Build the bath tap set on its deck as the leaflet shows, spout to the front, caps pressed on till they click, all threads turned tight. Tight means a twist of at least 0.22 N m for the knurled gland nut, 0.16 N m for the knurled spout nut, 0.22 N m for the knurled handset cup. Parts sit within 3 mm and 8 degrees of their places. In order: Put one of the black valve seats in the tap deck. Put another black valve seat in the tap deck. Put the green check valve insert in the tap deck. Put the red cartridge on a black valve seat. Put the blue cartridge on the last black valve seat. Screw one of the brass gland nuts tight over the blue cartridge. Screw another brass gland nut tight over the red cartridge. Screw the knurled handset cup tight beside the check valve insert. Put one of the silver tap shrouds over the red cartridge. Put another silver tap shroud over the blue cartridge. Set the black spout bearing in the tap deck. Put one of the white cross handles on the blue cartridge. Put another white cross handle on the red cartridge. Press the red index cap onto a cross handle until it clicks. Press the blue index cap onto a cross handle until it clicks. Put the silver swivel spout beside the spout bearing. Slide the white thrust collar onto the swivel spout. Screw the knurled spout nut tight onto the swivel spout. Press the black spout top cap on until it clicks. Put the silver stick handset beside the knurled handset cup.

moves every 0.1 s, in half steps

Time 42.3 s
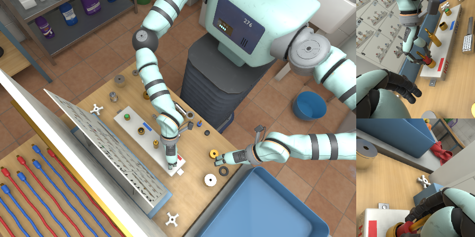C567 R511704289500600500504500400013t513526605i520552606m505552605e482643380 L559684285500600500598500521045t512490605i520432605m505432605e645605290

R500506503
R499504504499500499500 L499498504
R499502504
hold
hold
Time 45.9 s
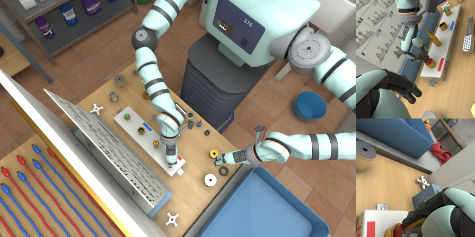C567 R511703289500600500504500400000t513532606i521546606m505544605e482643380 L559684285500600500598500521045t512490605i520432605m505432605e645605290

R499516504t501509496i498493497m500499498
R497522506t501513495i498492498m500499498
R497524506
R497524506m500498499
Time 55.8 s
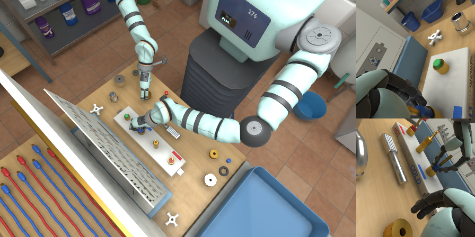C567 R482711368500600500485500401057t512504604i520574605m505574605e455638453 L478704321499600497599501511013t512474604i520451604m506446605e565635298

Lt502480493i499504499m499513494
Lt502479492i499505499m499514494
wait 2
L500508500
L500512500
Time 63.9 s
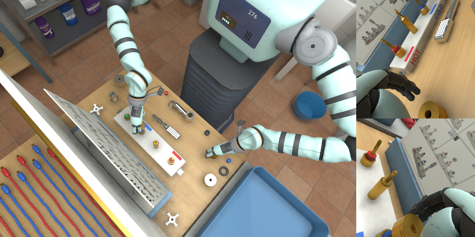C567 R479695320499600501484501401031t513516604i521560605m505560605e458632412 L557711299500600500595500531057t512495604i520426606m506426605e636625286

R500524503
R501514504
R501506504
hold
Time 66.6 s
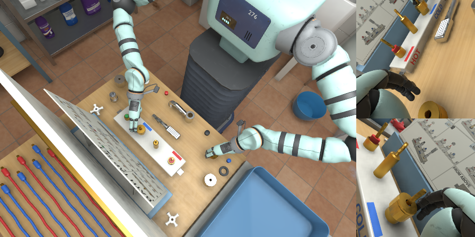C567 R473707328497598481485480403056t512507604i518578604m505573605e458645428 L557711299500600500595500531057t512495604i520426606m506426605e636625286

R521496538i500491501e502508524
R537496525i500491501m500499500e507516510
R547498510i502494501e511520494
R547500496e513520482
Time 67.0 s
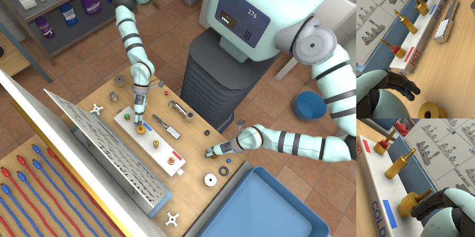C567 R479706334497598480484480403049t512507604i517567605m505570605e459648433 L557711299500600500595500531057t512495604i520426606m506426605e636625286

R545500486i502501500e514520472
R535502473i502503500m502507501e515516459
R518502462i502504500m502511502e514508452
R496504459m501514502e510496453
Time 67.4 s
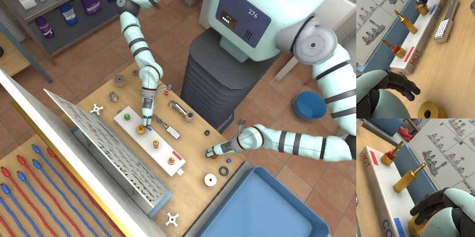C567 R487706329497598480485480403047t512507604i520570605m506563604e462651427 L558711299500600500595500531057t512495604i520426606m506426605e637625286

R474504463m500515502e503488460
R460500480m499511501
R453498499500502500500m498505500
R456496510m498501500
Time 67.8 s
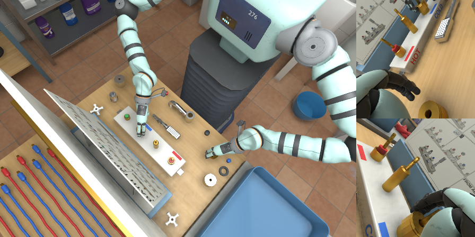C567 R480707323497598480485480403057t512507604i521573605m506579606e461648423 L557711298500600500595500531057t512495604i520426606m506426605e636625286

R460498517m499496500
R470498530i498495500m499494500
R483498540i498493500m500494500
R503500542i499491500
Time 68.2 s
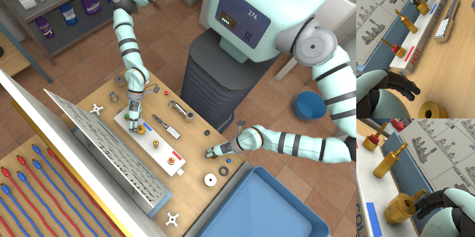C567 R473707328497598481484480403056t512506604i519577605m505574606e459646428 L557711298500600500595500531057t512495604i520426606m506426605e636625286

R523498540i500490500
R538498527i501491500
R547500510
R547500496i502499500
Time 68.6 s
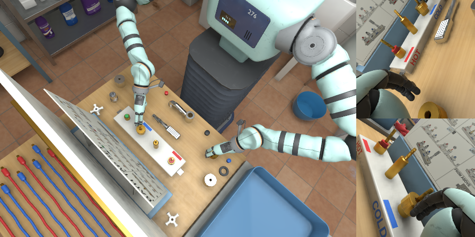C567 R479707334496598480484480403050t512506604i519567605m504571605e460649433 L557711299500600500595500531057t512495604i520426606m506426605e637625286

R545500486i501504501e513514470
R535502473
R521504462i500504500m502511501
R497504458m502515502
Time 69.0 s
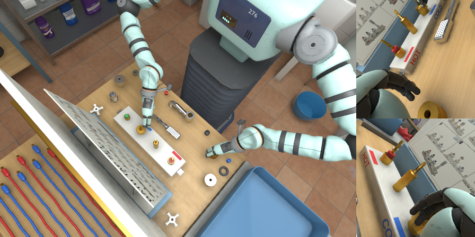C567 R487706329497598480484479403047t512507604i520570606m506562604e462652427 L558711299500600500595500531057t512495604i520426606m506426605e636625286

R474504463m501516502
R459502479i500501500m499513501
R452498497
R456498510m498502500
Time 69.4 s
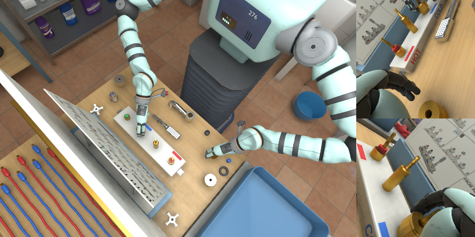C567 R480707323497598481485480403057t512507604i520573605m506579605e461649423 L557711298500600500595500531057t512495604i520426606m506426605e636625286

R462498519m499495500
R472498531i499495500m499493500
R483498540i499493500
R503498542i499491501
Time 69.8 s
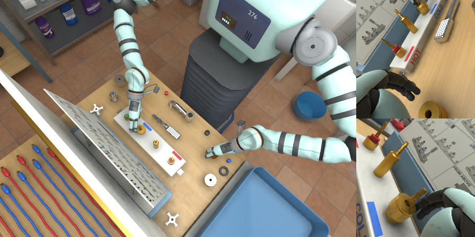C567 R473707328497598481484480403056t512506604i519577605m505573605e459646429 L557711298500600500595500531057t512495604i520426606m506426605e636625286

R523498540i500490501
R538498524i501492500m500499500
R548500508i502495500e510516493
R548500497i502499500e511516480
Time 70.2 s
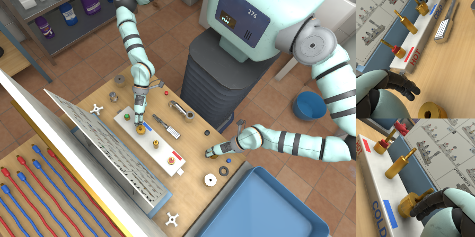C567 R479707334496598480484480403049t512506604i519566605m504571605e460649433 L557711299500600500595500531057t512495604i520426606m506426605e637625286

R547500487i502502500
R541502473i501504500m502506501
R531504457i500505500m502510501
R504504450m502512502
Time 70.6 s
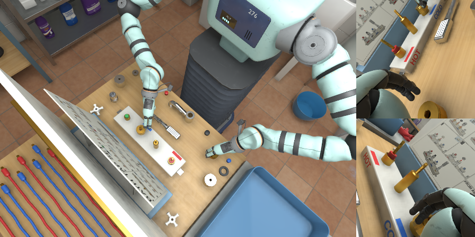C567 R488707328497598480484480403049t512507604i520570605m505566605e463653427 L558711299500600500595500531057t512495604i520426606m506426605e637625286

R477502452503498500500m501511501
R467500470510488499500m500504500
R466498489521478499500m499499500
R472498494525474497500m499496500
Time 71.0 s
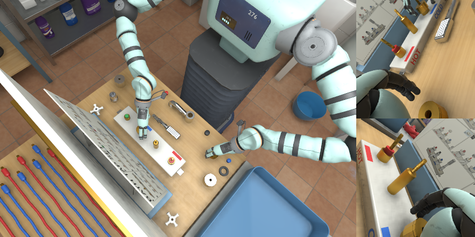C567 R482708321499599489493489401054t512507604i520572605m506575605e461644416 L557711299500600500595500531057t512495604i520426606m506426605e636625286

R482498493524476498500
R493496496514486500500
R500496500
hold
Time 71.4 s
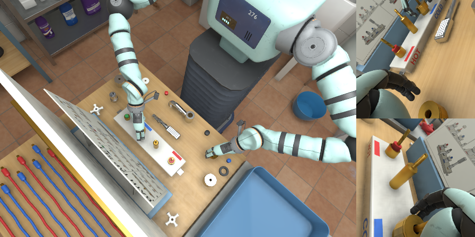C567 R479708320500600500504500400053t512506604i520572605m505572606e460634409 L558711298500600500595500531057t512495604i520426606m506426605e636625286

hold
hold
hold
R501500504501470499500t500505500i500495500m500495500
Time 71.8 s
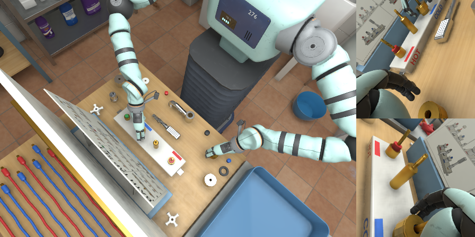C567 R479708320500600500504500400053t512506604i520572605m505572606e460634409 L557711299500600500595500531057t512495604i520426606m506426605e636625286

R500500506500442500500
R494496503499434501500m500495500
R497496503500434500500t500505500i500495500m500494500
R501496504499446499500i500495500m500494500
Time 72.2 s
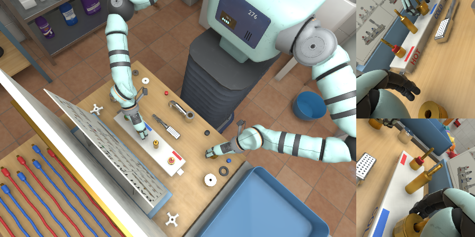C567 R479708320500600501548501413042t512511604i520566605m505566606e461635407 L557711299500600500595500531057t512495604i520426606m506426605e636625286

R501498504499462499500t500504500i500495500m500494500
R500500503500480500500t500504500i500495500m500494500
R500500503500500500500t500504500i500494500m500499499
R500498503500532500500t500499500i500494500
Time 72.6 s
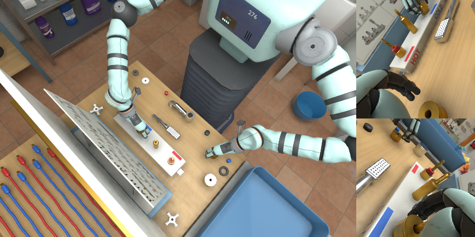C567 R479708320500600500562500422034t512514605i520561606m505562606e463638406 L558711298500600500595500531057t512495604i520426606m506426605e636625286

R500498503500560503500t501506499i500497499m500495498
R500498503499568501500t502520495i498491497m500487496
R500500503499566499500t504533489i497484495m499482494
R500498503500568497500t504534487i497482494m499481493e503510503
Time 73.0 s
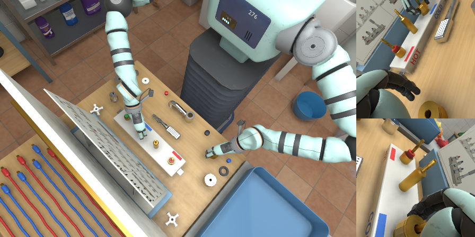C567 R479708320500600500519500402030t513517604i520559605m505561605e459629406 L558711299500600500595500531057t512495604i520426606m506426605e637625286

R500498500500572500500t504534487m499480492
R499498501499574501500i498482494
R499496501499574501500m500480493
R497498500500576500500
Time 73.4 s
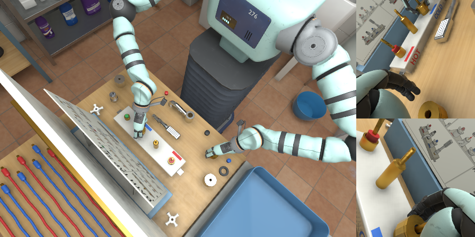C567 R479708320500600500465500406030t513518604i520559605m504561605e462638408 L558711299500600500595500531057t512495604i520426606m506426605e636625286

R499498501500574500500e532532467
R497498503500574500500
R497498503500574500500t503531489i498484496m500482494
R497498503500574500500t502528491i498486496m500484494
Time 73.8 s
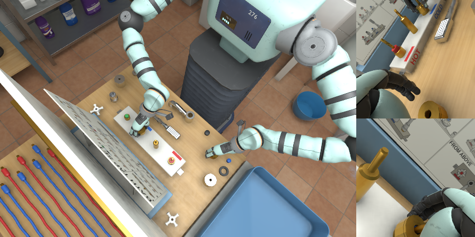C567 R479708319501600500420501440030t513517604i520558605m505560605e469645402 L558711299500600500595500531057t512495604i520426606m506426605e636625286

R499498504500574500500t501525493i498488497m500486495
R499498504501572501500e556516449
R500498503501570501500t503528490i498487496m499484494
R500498506500548500500t504532488i498485495m499482493
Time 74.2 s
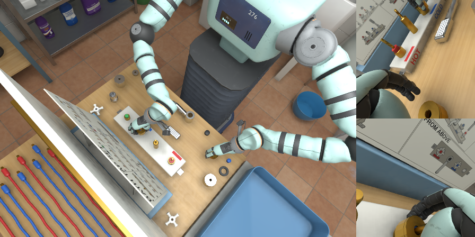C567 R478708319500600500400500490030t511517604i520558605m506561606e480650393 L557711298500600500595500531057t512495604i520426606m506426605e636625286

R500498506500518500500t506535486i498484494m499481492
Rm498480492
Rt507535486i497484495
Rt506530490i497487496m498483494
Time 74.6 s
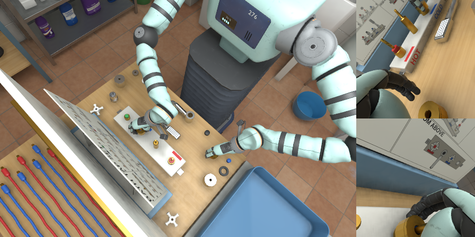C567 R478708319500600500400500498029t511517604i521558605m505561606e482650392 L557711299500600500595500531057t512495604i520426606m506426605e636625286

Rt502513497i499494499m500493498
Rt499500500i501500500m501500500
R500498506500498500500t499499500i500501500m501501500
R501498504500494500500t500498500i500501500m501502500
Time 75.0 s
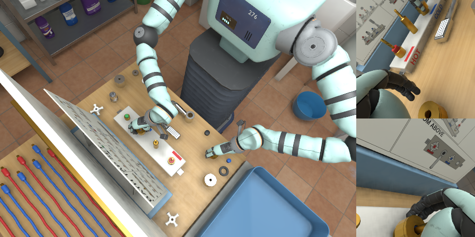C567 R478708319500600500400500498033t511515604i522559605m506562606e482650392 L557711299500600500595500531057t512495604i520426606m506426605e636625286

R501498504499468499500t500498500i499502500m501502500
R501498504499436499500t500496500i500504500m501504500
R501498504500418500500t501494500i499508500m500506500e446474537
R503498503500414500500t501496500m499504500
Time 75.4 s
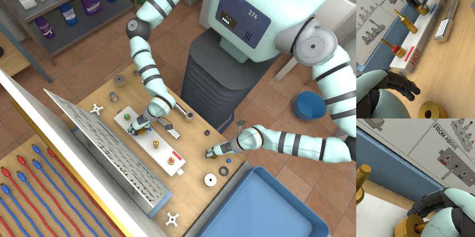C567 R479708319500600500409500458041t511511604i522564605m507567606e473648399 L557711299500600500595500531057t512495604i520426606m506426605e636625286

R503498503499414499500t502499500i499504500m499501499
R501498504499418499500i499501500m499499499e459466533
R499496504499444499500
R499496501499478499500
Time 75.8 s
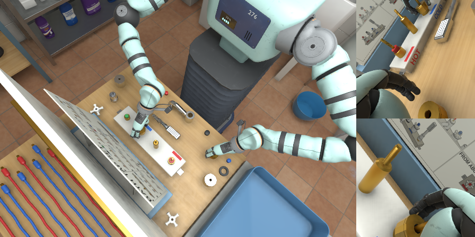C567 R479708320500600500445500416045t512510604i520568605m506567605e464641406 L557711299500600500595500531057t512495604i520426606m506426605e636625286

Rt500501500
hold
Rt500502500i500498500m500499500
Rt500505500i500495500m500495500
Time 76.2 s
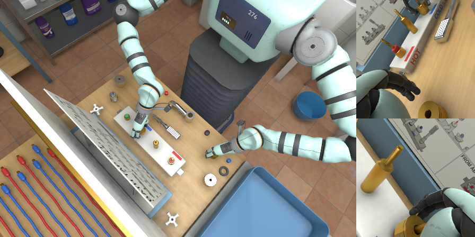C567 R479708319500600500447500415043t513511604i520567605m506567605e464641406 L558711299500600500595500531057t512495604i520426606m506426605e636625286

R500498503500502500500i500495500
R500498503500504500500t500505500i500495500m500495500
Rt500504500i500495500m500495500
R500498503500502500500t500499500i500495500m499500500
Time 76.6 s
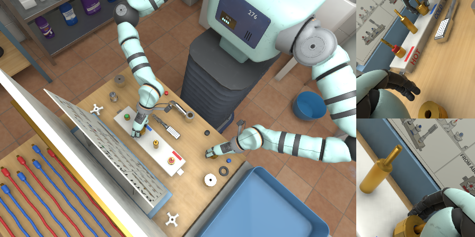C567 R479708319500600500445500416034t512515605i520561605m506562605e464641406 L558711299500600500595500531057t512495604i520426606m506426605e636625286

R500498503500506500500i500495500
R500498503500524500500t500504499i500498499m500498499
R500498503500546500500t502518497i499492498m500491498
R497498503500558500500t503530491i498486496m500485495
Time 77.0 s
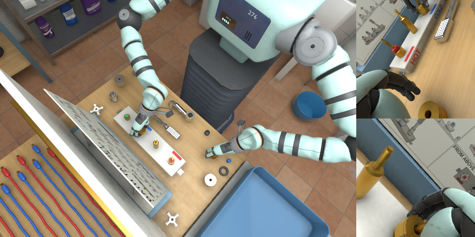C567 R479708319501600500427501432032t512516604i521559605m506563605e467644404 L558711299500600500595500531057t512495604i520426606m506426605e636625286

R499498501500560500500t505536487i497482495m499482494
R496500504500560503500m499482493e542516460
R494498506500560503500i497483495m499480493
R496498507500562500500i497483494
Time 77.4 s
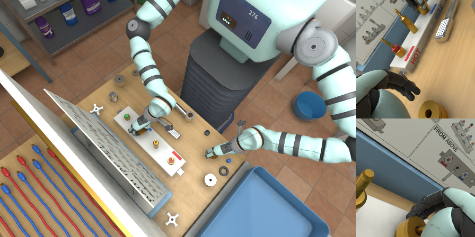C567 R479708318500600500404500471028t510518604i521557605m506562605e475648397 L558711298500600500595500531057t512495604i520426606m506426605e636625286

R496500507500560500500t507534486
R497500508501540501500
R499498510501516501500
hold
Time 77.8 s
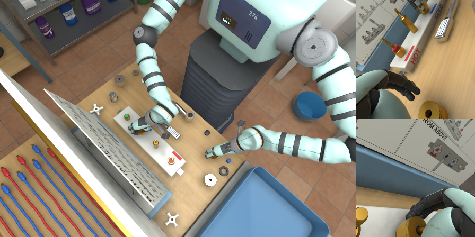C567 R479708318500600500400500494028t509519604i522556605m507563605e481650392 L558711298500600500595500531057t512495604i520426606m506426605e636625286

hold
Rt506521494i497491497m498487496 L500508506t500495500i500504500m500505500
Rt501504500i499498500m500498500 L500520503t500494500
Rt500499500i500501500m500501500 L499522504i500504500m500505500
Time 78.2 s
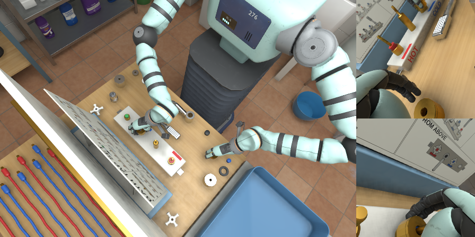C567 R479708318500600500400500494030t509517604i522557605m506564606e481650392 L558715298500600500595500531049t512491604i520429606m506430605e636627287

Rt500499500i500501500m500501500 L499520504497500500500t500495500i500504500m500505500
R499498507t500499500i499501500m500502500 L499514504t500495500i500505500m500505500
R499494504t499499500i499501500m500503500 L500508503m500505500
R500478503t500493500i499507500m500507500 L501504501t500496500i500505500m500505500
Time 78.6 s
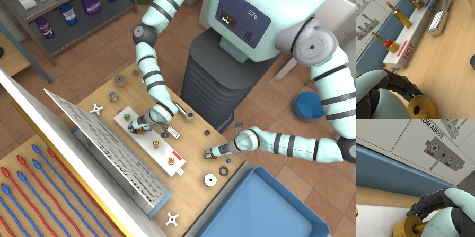C567 R478707319500600500400500495036t509514605i522561606m506566606e481650393 L557718299500600499595500531039t513486604i520434606m506436605e635630287

R500456503t502488499i499514499m500511499 Lt500496500i500505500m500505500
R499426504t503487499i498516499m499512499e486472492 Lt500496500i500506500m500505500
R492410511500498500500t503492500i499510500m499507500 Lt500501500i500506500m499500500
R468434538500482500500t502498500i499504500m499501500 Lt500497499i500502499m500502499
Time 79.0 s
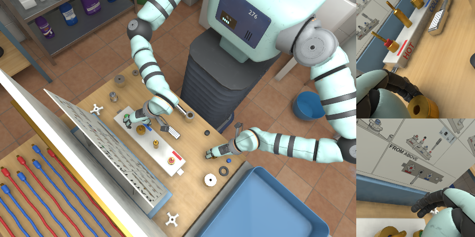C567 R477691321500600500400500492062t512502604i520576605m506578605e476646394 L558718298500600499595500531035t512486605i520439606m505438606e636630287

R444468568500460500500 Lt501487498i499505499m500506498
R432494582500442500500t500501500i500499500m500498500 Lt502479495i499508498m500509497
R432510585501430499500 L497492503t501484497i499507499m500507498
R437518581501424499500 L497478503t501485497i499508498m499508498
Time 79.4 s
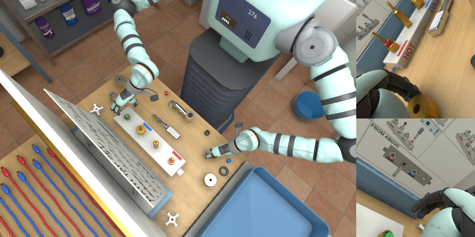C567 R463691338500600500414500448059t512503604i520575605m506576605e460643418 L557717298500600499595500531032t513483604i520438605m506439605e636630287

R439522575500422500500e458462625 L492460500t501485497
R438528574500422500500 L469438494t501484497i499509498
R437532575499426499500 L443426492t502482496i499509498m500509497
R441538571499436499500 L426424489t502479495i499510498m500510497
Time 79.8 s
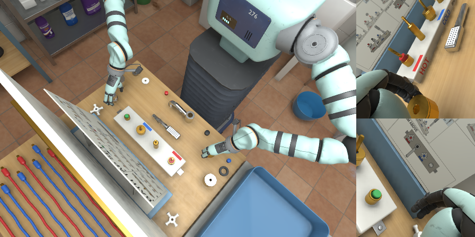C567 R450698354500600500456500410059t512503604i520575605m506575605e453634445 L549704297500600499595500531032t513484604i520439605m505440605e632623285

R449540560499452499500 L419428488t502478494i499511498e445462479
R465534541499472499500 L418432486e439464482
R480526523500486500500 L415434483e438468486
R493514510 L412440483e438470489
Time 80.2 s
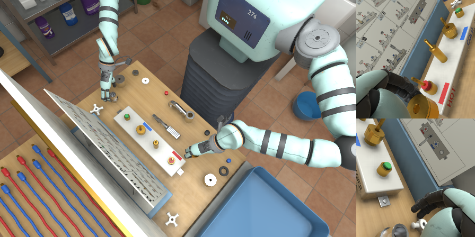C567 R444705361500600500474500403059t512503604i520575605m506575605e453631451 L530689293501600500595500531031t513483604i520439605m505440605e618616280

L411444485
L417454488
L426470489
L450492493
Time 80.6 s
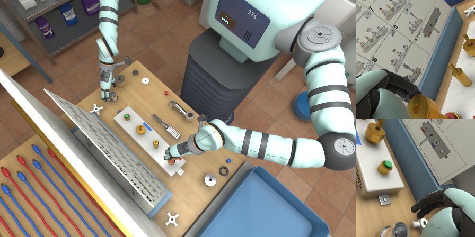C567 R443705361500600500474500403059t512503604i520575605m506575605e453631451 L513682289501600500595499530031t513483604i520439605m505440605e603612280

L477510497
L493510501
L500502503
hold
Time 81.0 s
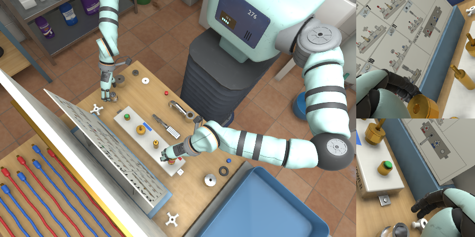C567 R444705361500600500474500403059t512503604i520575605m506575605e453631451 L511684289500600499595500531031t513483604i520439605m505440605e600614280

L501498504
L500502503
L501514499501500499500
L504530496
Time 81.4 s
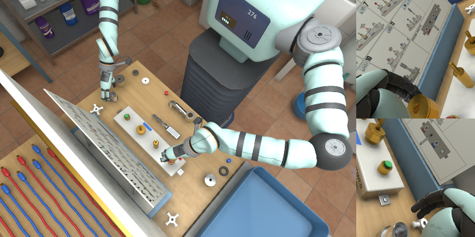C567 R444705361500600500474500403059t512503604i520575605m506575605e453631451 L511686288501600500595499531031t513483604i520439605m505440605e600614280

L503540497500500497500
L501542499
L500538500
L500530503
